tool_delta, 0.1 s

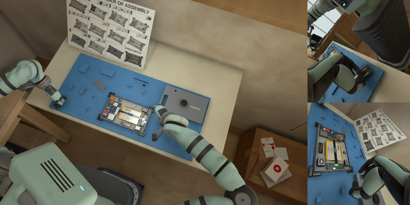R 52 905 287, -1 100 1, -36 -1 93, 14, tips 14 21 91, 14 58 92, 5 36 62. L -405 981 382, 0 100 0, -79 0 61, 0, tips 15 -33 91, 16 -45 92, 5 -36 60. Base. Camera 996, 3 93 36, 100 -3 0

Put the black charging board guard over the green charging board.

R463474497501499520500t500500500i500500500m500500500 L500500496500500500501t500494497i501505497m500500497 B500500500
